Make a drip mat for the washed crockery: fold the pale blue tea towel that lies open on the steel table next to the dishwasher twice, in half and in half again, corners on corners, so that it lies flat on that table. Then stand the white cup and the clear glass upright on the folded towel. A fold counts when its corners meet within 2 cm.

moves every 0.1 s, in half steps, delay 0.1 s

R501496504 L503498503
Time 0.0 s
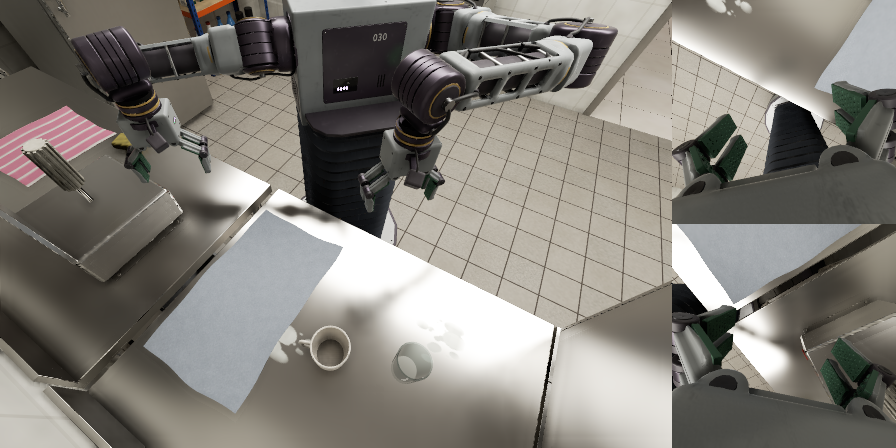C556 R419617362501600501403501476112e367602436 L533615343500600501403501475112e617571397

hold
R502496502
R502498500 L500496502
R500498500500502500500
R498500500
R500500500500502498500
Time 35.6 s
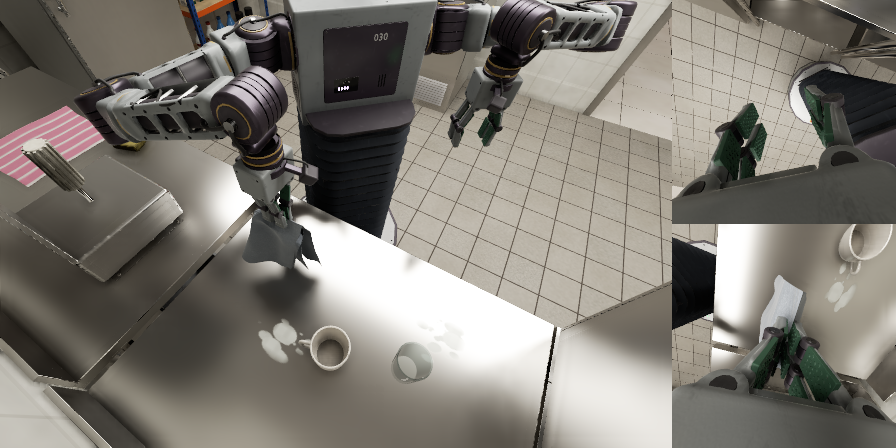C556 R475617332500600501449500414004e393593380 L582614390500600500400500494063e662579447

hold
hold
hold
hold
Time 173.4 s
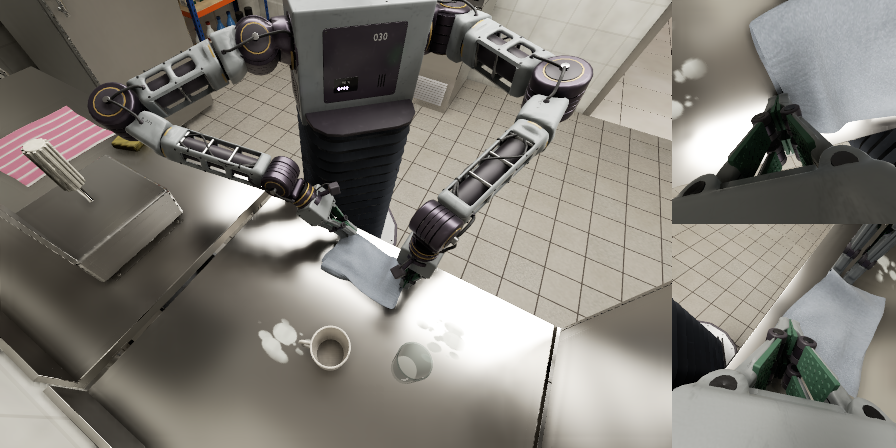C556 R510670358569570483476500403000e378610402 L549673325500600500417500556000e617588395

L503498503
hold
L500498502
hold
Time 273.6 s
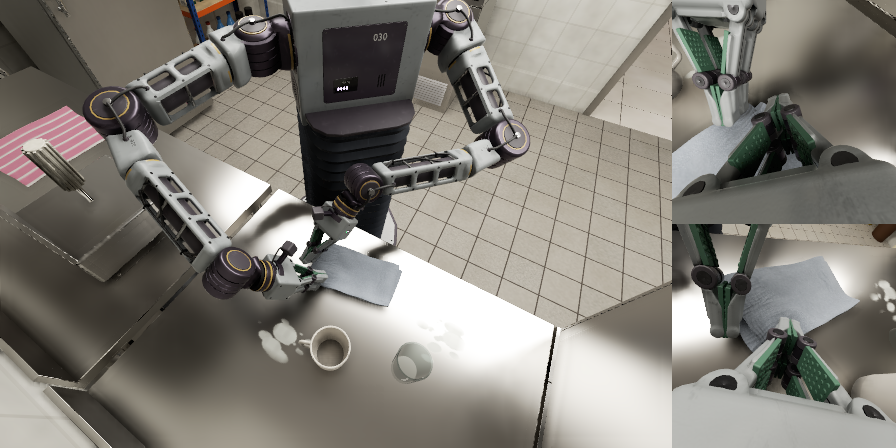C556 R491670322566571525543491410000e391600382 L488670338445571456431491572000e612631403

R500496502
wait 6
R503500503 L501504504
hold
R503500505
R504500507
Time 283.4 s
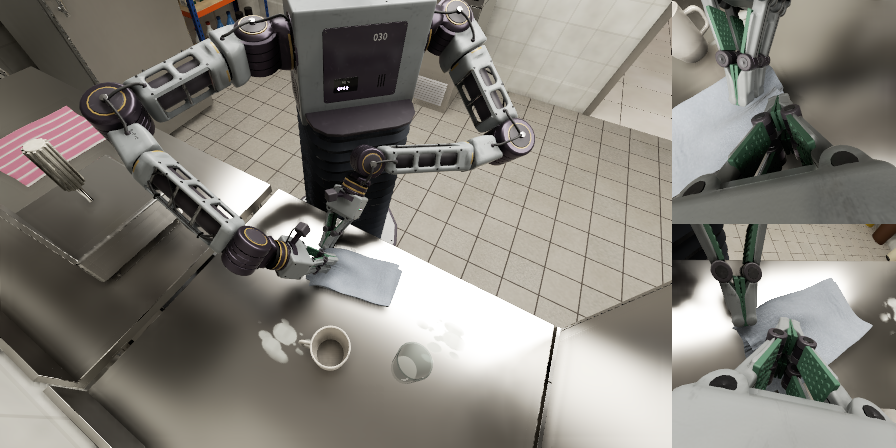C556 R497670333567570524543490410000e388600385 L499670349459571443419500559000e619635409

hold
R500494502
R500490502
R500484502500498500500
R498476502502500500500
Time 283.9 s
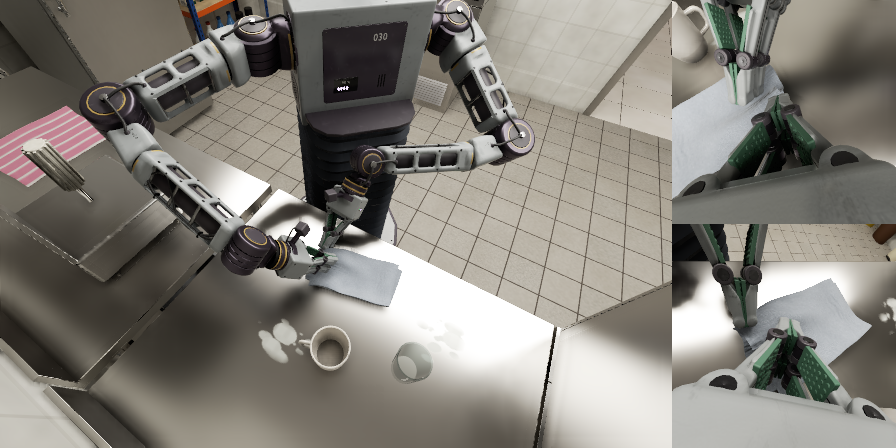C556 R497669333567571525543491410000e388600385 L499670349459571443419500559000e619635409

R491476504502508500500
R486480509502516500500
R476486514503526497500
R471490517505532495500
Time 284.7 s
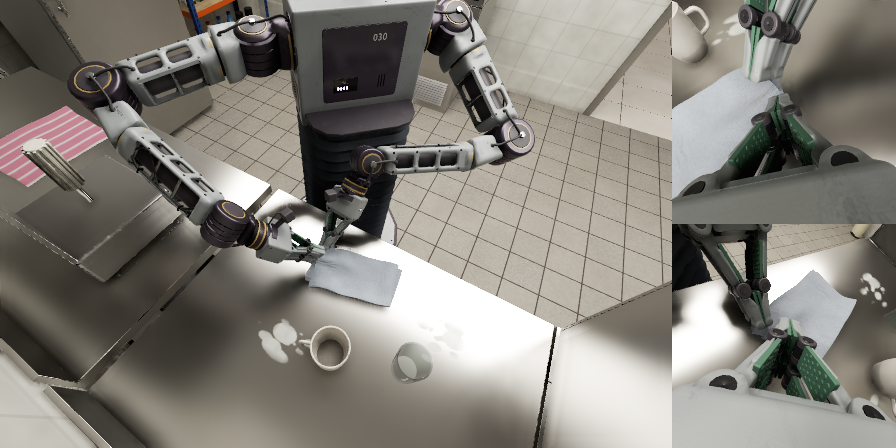C556 R488664337574567506513494401000e377597402 L499670349459571442419501559000e619635409

R478506528503528497500
R478508530503528497500
R480508529503528495500
R480508529505528495500
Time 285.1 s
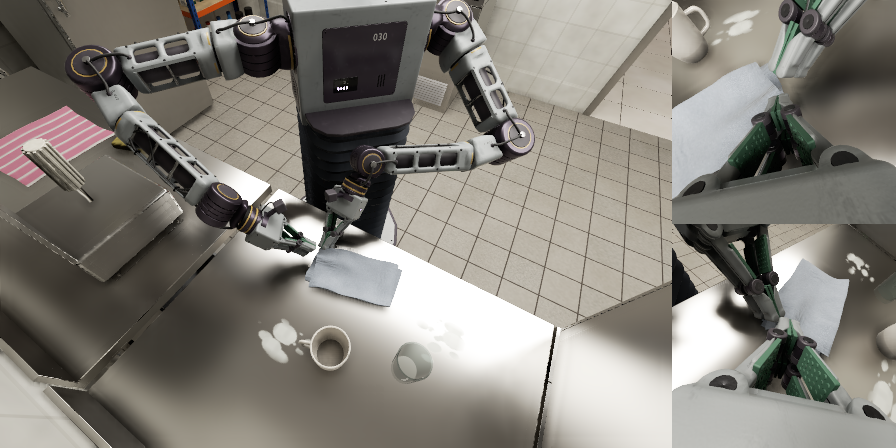C556 R483666343576565490490497401000e371594414 L499670349459571442419501559000e619635409

R483504524503522497500
R487504517502514500500
R496500509
R501498504500502500500
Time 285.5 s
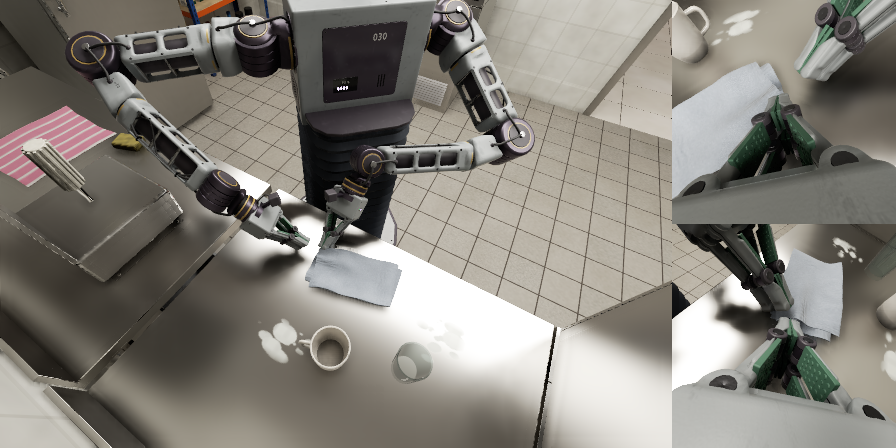C556 R479668348575563479474500404000e368592423 L499670349459571442419501559000e619635409

hold
hold
R501496494
R501496485
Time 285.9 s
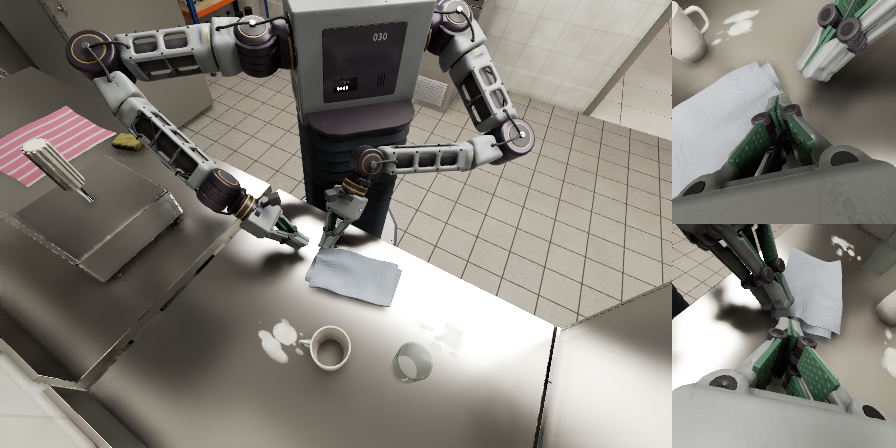C556 R479668348575563479473500404000e368592424 L499670349459571443419500559000e619635409

R499496476
R499496467
R498494464
R498494464
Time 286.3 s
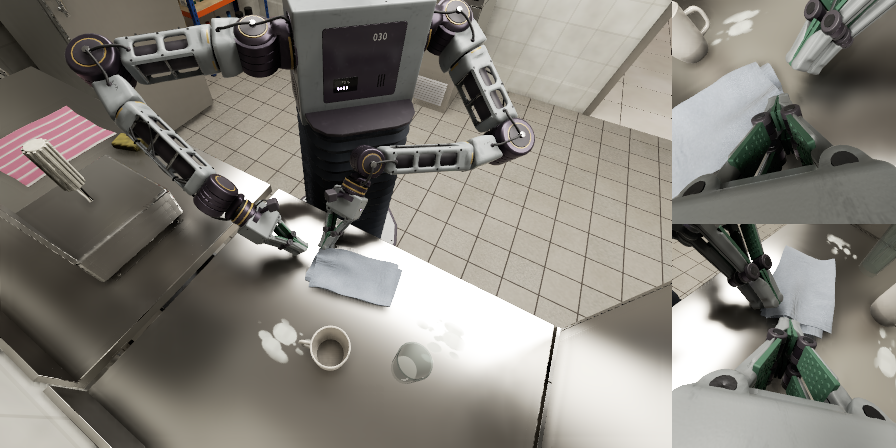C556 R478668343575563479473500404000e369593420 L499670349459571442419501559000e619635409

R498496472
R500496482500502498500
R500496492
R500496498500500500500
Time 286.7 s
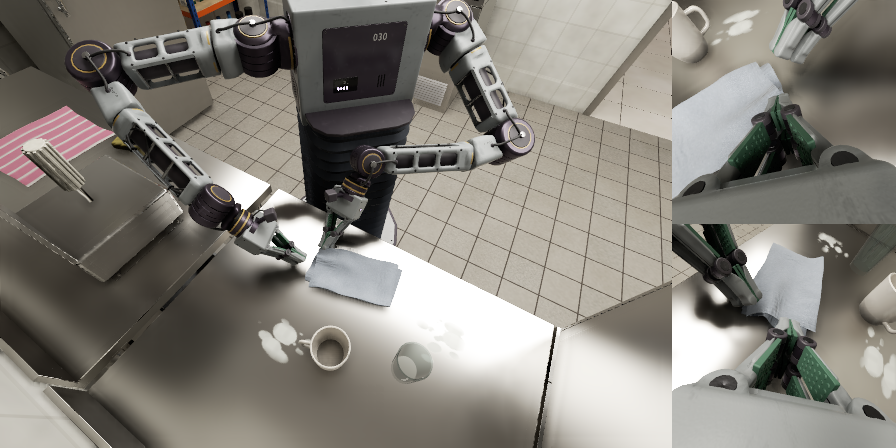C556 R478667336575563479472500404000e370594416 L499670349459571443419500559000e619635409

hold
hold
R508494498498492502500
R513490493497482503500
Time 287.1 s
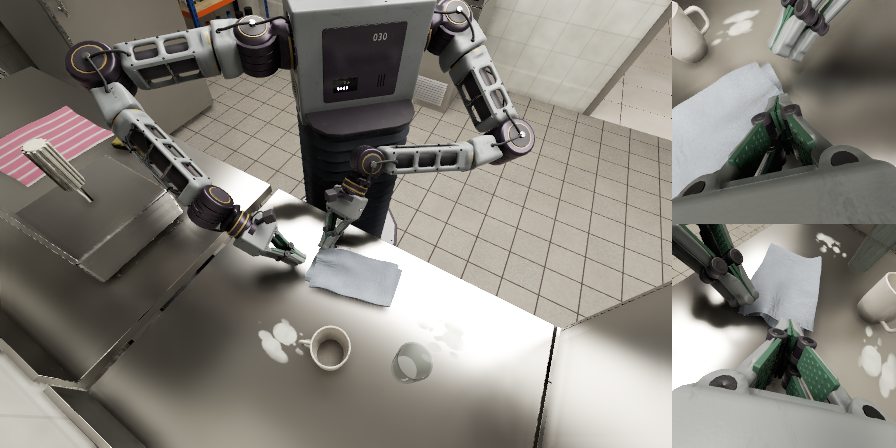C556 R478667335575563479472500404000e370594416 L499670349459571442419501559000e619635409

R517484486495470505500
R520482481495462505500
R524482480495458505500e530504432
R526482480493458506500e534504433
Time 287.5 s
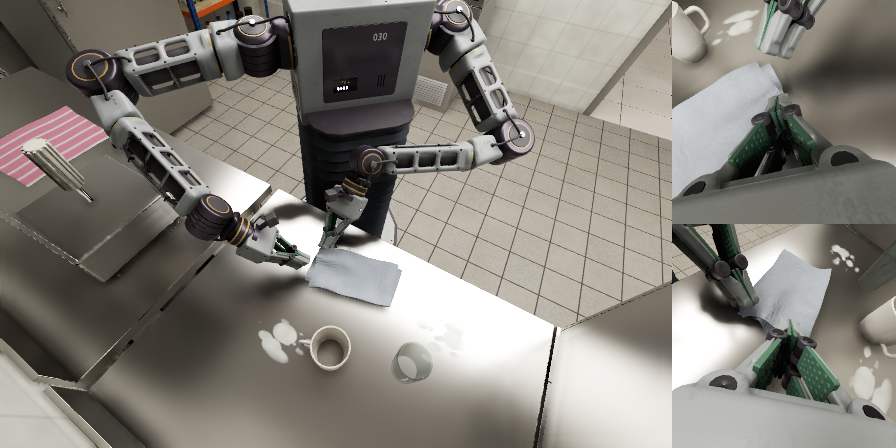C556 R481665332576565492493497400000e373596408 L499670349459571442419501559000e619635409

R532484480494462508500
R541492482495466507500
R547494483495468505500
R550496485495472503500
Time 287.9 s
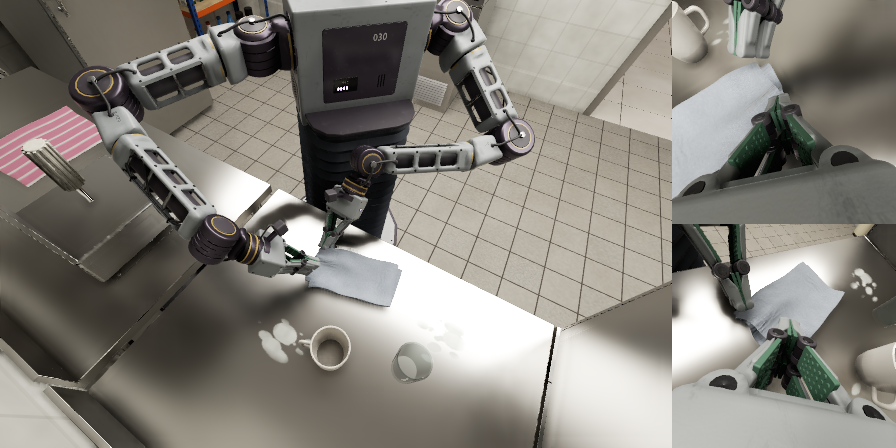C556 R488663327572568512522493403000e381597394 L499670349459571443419500559000e619635409

R548500485497474503500
R542504486497478503500
R531512491497486503500
R518518496
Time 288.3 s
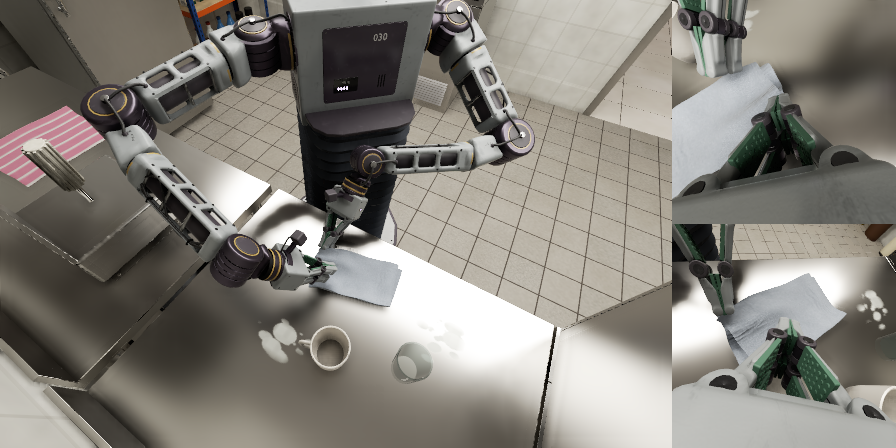C556 R498664323567570524541491409000e392599381 L499670349459571443419500559000e619635409

R508516500e512502489
R504512501
R504504501500500500500
hold
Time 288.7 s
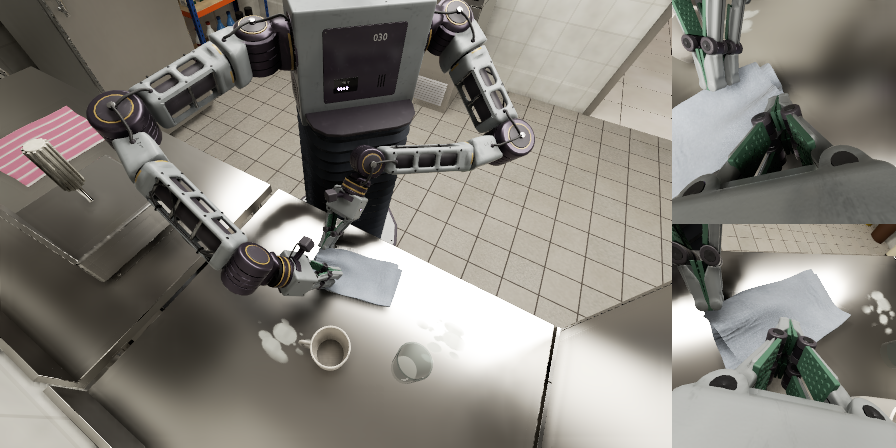C556 R500667323566571525543491410000e395600379 L499670349459571442419501559000e619635409

hold
hold
R500498502
R500500502
R500502502
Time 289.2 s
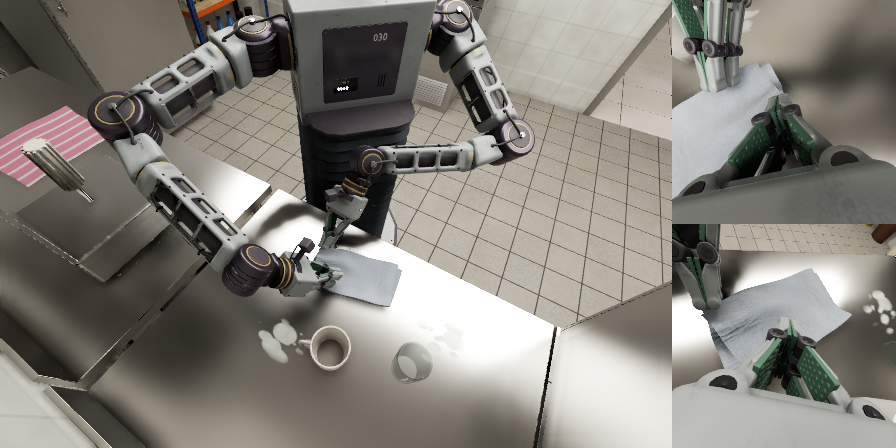C556 R500668322566571525543491410000e395600379 L499670349459571442419500559000e619635409

R502502502
R503502503
R501502504
R500504502
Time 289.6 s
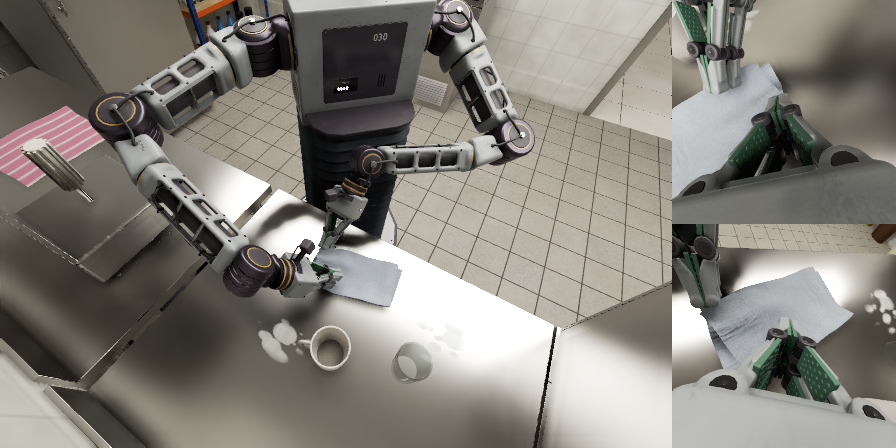C556 R500669323566570525543491410000e395601378 L499670349459571443419500559000e619635409

R500504502
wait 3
R500502502
L500500500
L500502498
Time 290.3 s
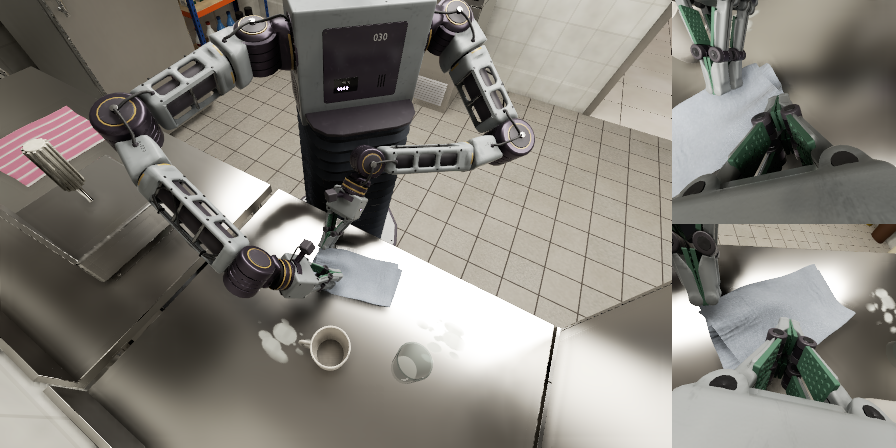C556 R500670322566570525543491410000e395601378 L499670349459571442419501559000e619635409

L499502496
R502504502 L497502495503500497500
L496502493512500489500
L496504493521500485500
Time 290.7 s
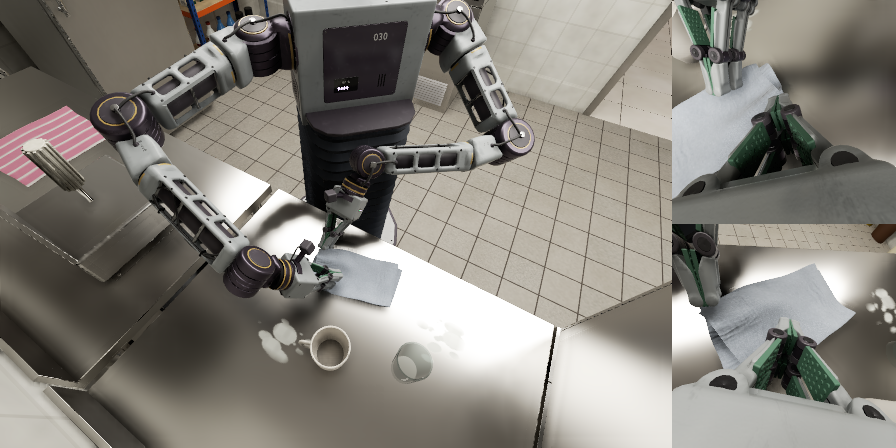C556 R500670322566570525543491410000e395601378 L498670349459572443419500559000e618634408

L494504493525500482500
L497504495525500482500
R501502504 L497504495523500483500
L497504497523500483500
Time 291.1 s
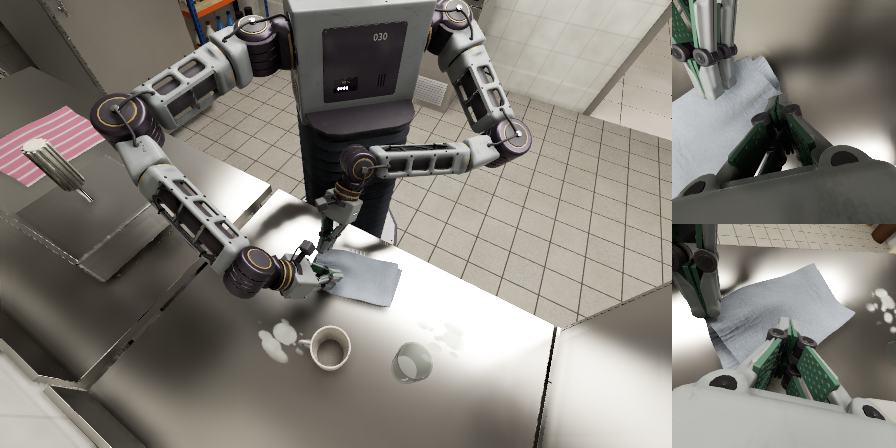C556 R500670322566570525543491410000e395601378 L497671347469585457419500559000e611629401

L497504497523500483500
L497502497523500483500
L497502497523500483500
L497502497523500485500
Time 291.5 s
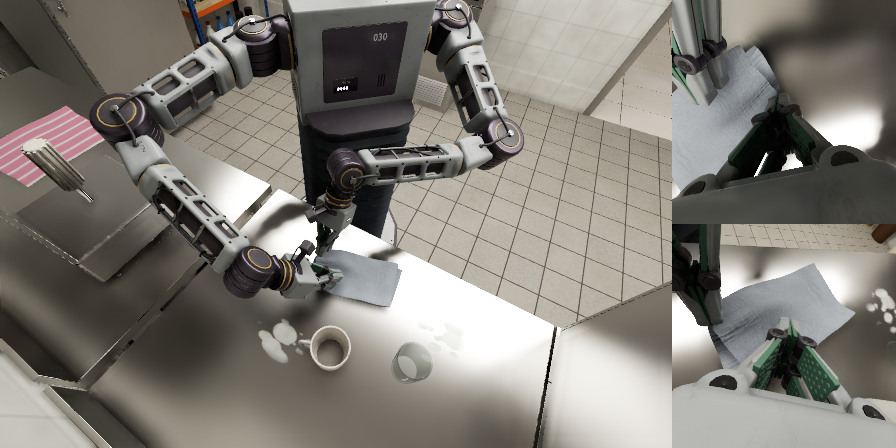C556 R500670322566570525543491410000e395601378 L497671346481594473419501559000e602625396

L498502498523500485500
L498502498523502483500
L498502498525502482500
L498500498519500485500
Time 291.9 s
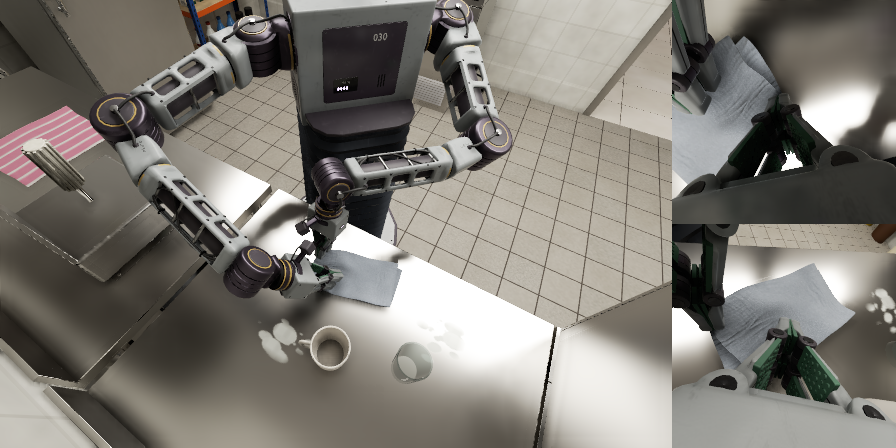C556 R500670322566570525543491410000e395601378 L496672345493599490420500560000e591622392

hold
L502500502502500500500
hold
L502500502500500500500
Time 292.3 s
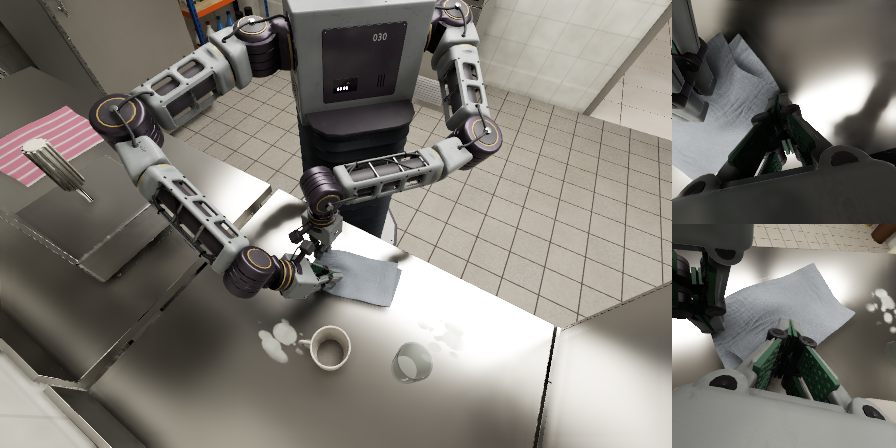C556 R500670322566570525543491410000e395601378 L496672345499600499420500560000e585620391

hold
hold
R500492502
R498486502 L501502504
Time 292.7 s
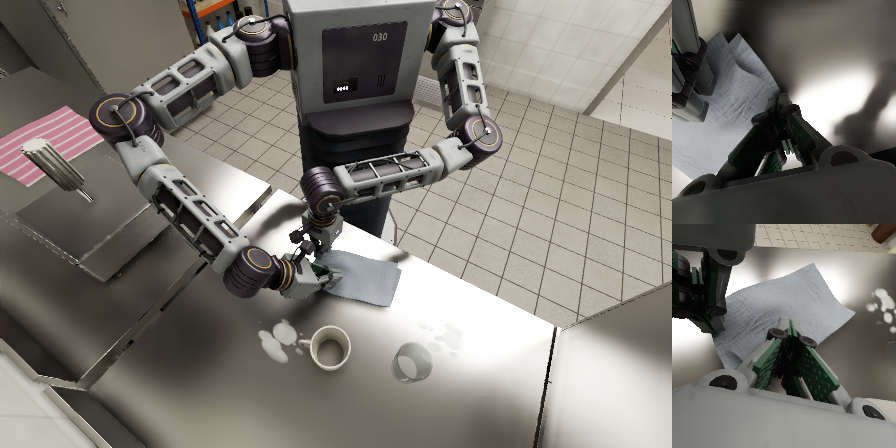C556 R500670322566570525543491410000e395601378 L496672345499600499420500560000e585620391

R496476501
R492468502
R485468505
R476476510 L500500502
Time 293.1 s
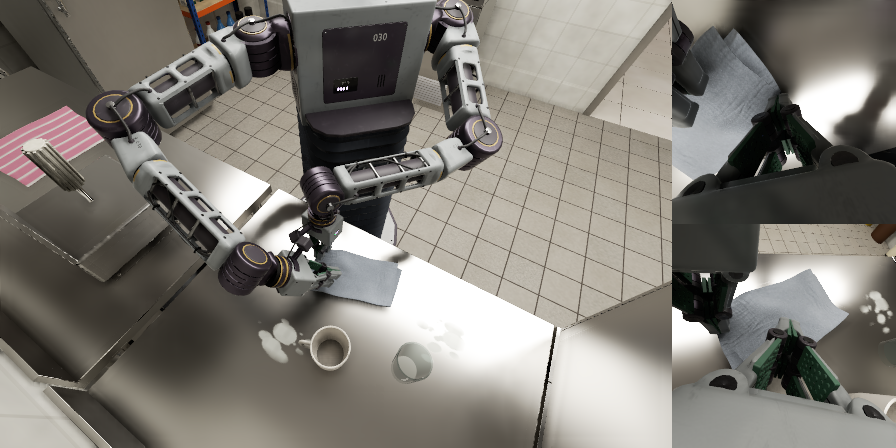C556 R499665322566571525543491410000e394600379 L496672345499600499420500559000e585620391

R464488512
R458494514
R464498512
R476498510
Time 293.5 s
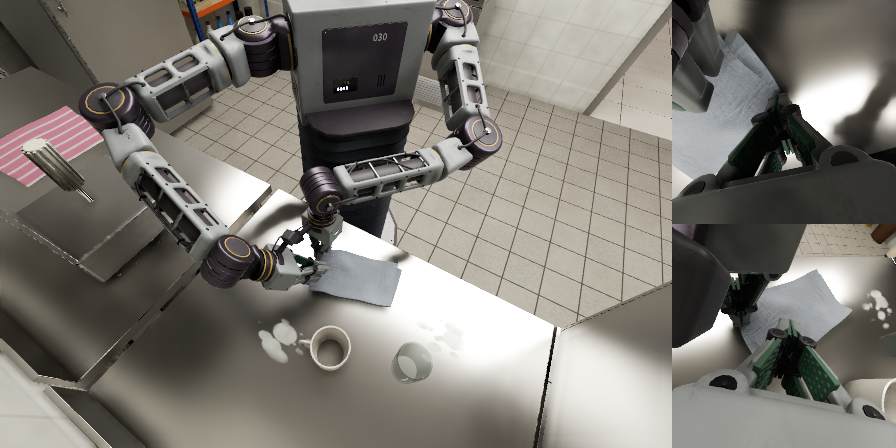C556 R491663324566570525543491410000e389599384 L495672345499600499420500559000e585620391

R487498507 L502502502
hold
hold
hold
R507502503
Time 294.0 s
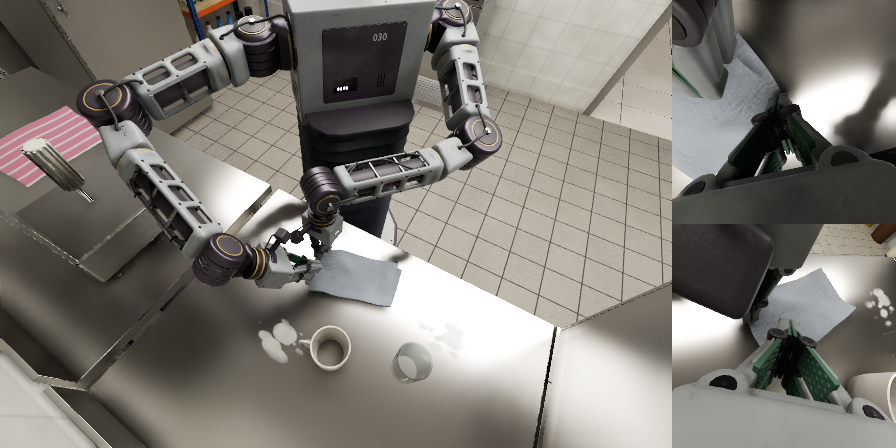C556 R488663325566570525543491410000e387599386 L496672345499600499420500560000e585620391

R513508503
R515514505
R512518506
R507516505500500500500e511500487
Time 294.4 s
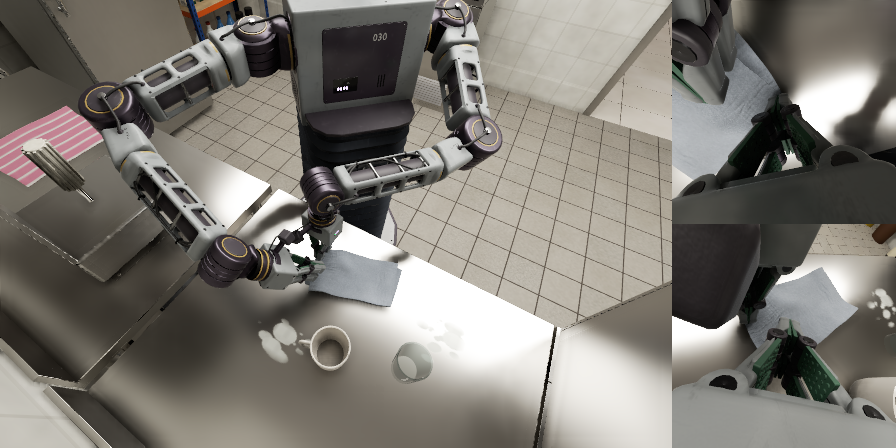C556 R490665326566570525543491410000e388600385 L496672345499600499420500560000e585620391

R502510502e506498492
R502502502
hold
hold
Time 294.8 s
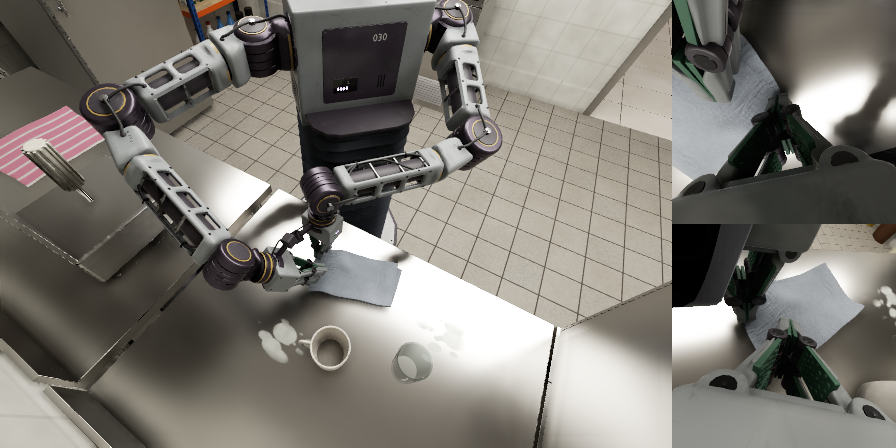C556 R491669326566570525543492410000e389600384 L496672345499600499420500560000e585621391

hold
R500498502
hold
R500500502
hold
R502500502
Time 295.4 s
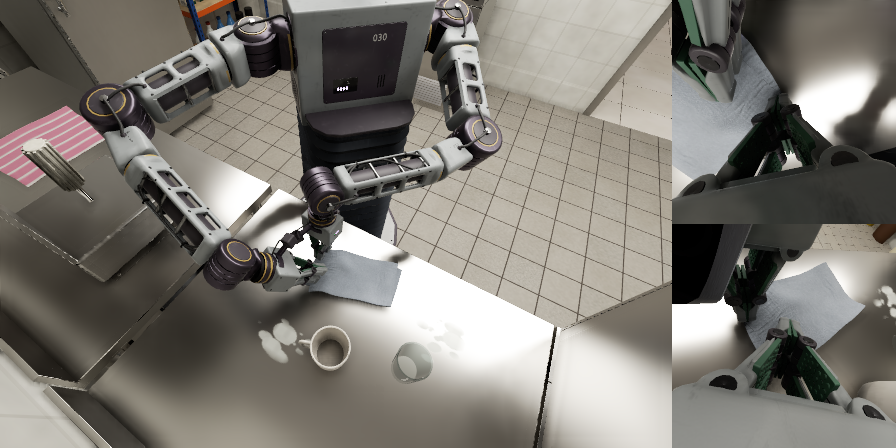C556 R491669326566570525543491410000e389600384 L496672345499600499420500560000e585621391

R502500500
R501500496
R499498496
R499498496
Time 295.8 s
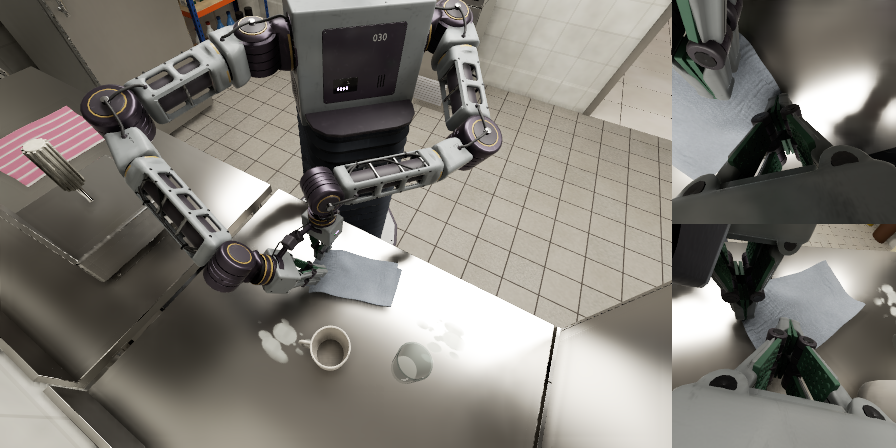C556 R491669325566570525543491410000e389600384 L496672345499600499420500560000e585621391

R499500496
R501500494
R501500494
R499500496
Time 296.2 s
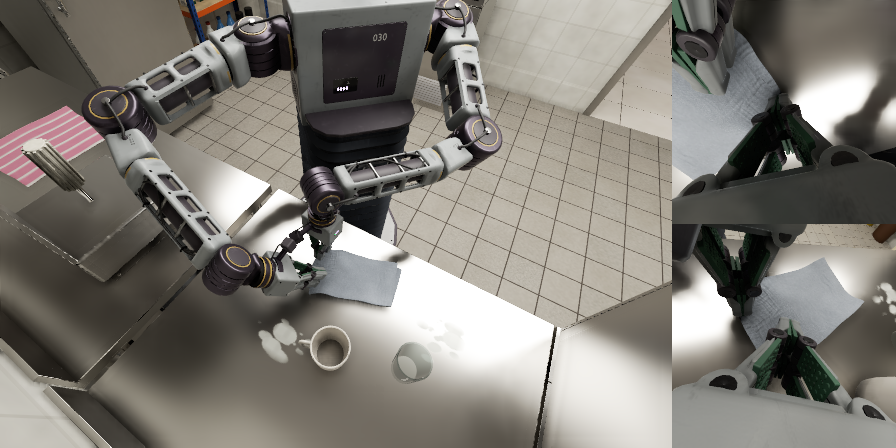C556 R491670323566570525543491410000e390600383 L496672345499600499420500560000e585621391

hold
hold
hold
R500490502
R498482502
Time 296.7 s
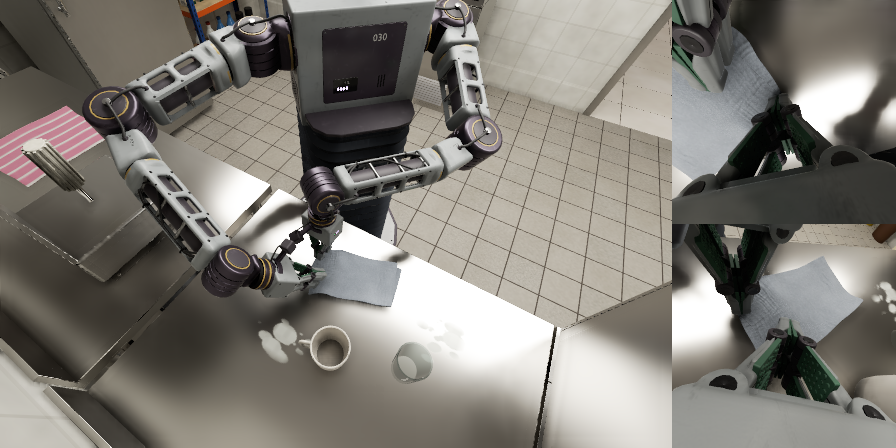C556 R490670323566570525543492410000e390600383 L496672345499600499420500560000e585621391

R495474503500502500500
R490472508500508500500
R481478515502522498500 L501500504
R472490523505534495500
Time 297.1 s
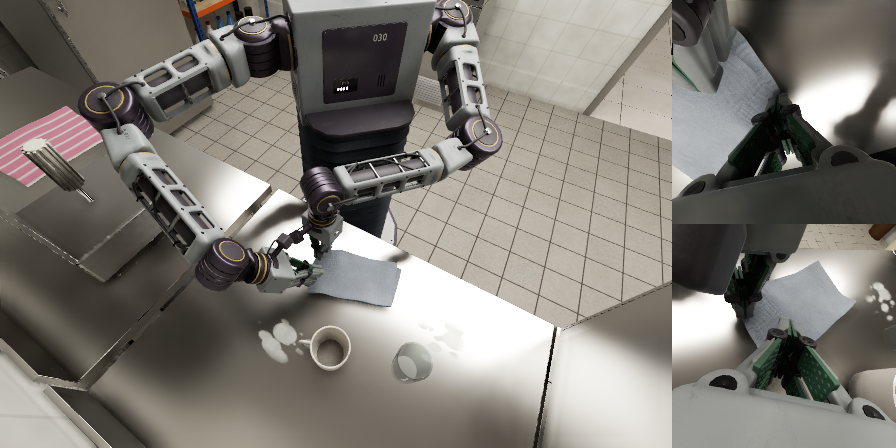C556 R488665324568570522539492408000e388599385 L496672345499600499420500560000e585621391

R467498528507542494500
R465500528507544494500
R465500528505544493500
R469502527505544493500 L502502502
